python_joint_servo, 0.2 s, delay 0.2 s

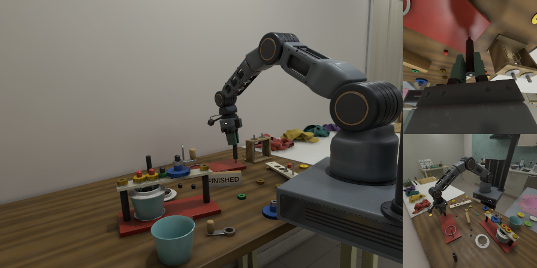R joints 15 52 72 -5 63 -31, 583 -155 112, -14 -5 -99, 32 -95 0, 19. Torso joints 575. Base. Camera -107 691 365, 71 -68 -19, -70 -71 -6
arm.servo_j([0.259, 0.904, 1.254, -0.090, 1.107, -0.540])
arm.gripper.move(0.019)
torso.move(0.575)
base.move(0.000, 0.000, 0.000)

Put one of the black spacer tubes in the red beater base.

arm.servo_j([0.258, 0.935, 1.257, -0.092, 1.073, -0.535])
arm.gripper.move(0.034)
